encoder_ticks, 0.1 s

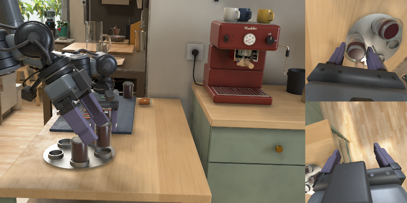R joints -13 1 10 126 -24 -78 21, 450 -290 1049, 56 -6 -82, -9 -100 1, 94. L joints 9 1 -37 86 62 -97 72, 419 100 904, 0 0 -100, -99 -13 0, 57. Torso joints 606. Base. Camera 550 -958 1302, 2 96 -28, 100 -1 4
1900,2057,2166,3480,1780,1163,2285,94,2154,2059,1631,3031,2750,943,2872,57,606,0,0,2048

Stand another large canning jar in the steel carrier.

1901,2056,2167,3480,1780,1164,2285,94,2152,2057,1633,3029,2749,946,2870,52,606,0,0,2048
